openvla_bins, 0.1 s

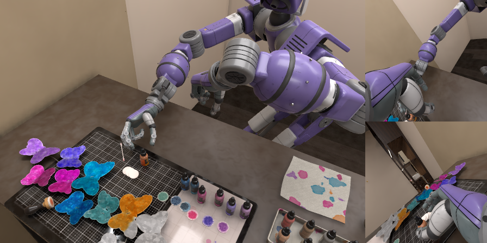R -125 67 802, 21 88 -42, -97 14 -17, 46, tips 15 16 124, 24 77 125, 6 77 125, -10 40 66. L 69 -43 711, 0 72 70, 51 60 -62, 19, tips 15 -23 124, 15 -70 125, 7 -44 75, -10 -41 66. Camera 659, 0 -73 -68

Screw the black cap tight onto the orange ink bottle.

127 114 124 128 128 128 123 128 128 128 128 128 128 128 128 128 128 128 128 128 128 128 128 128 128 51 128 128 128 128 128 128 128 128 128 128 128 128
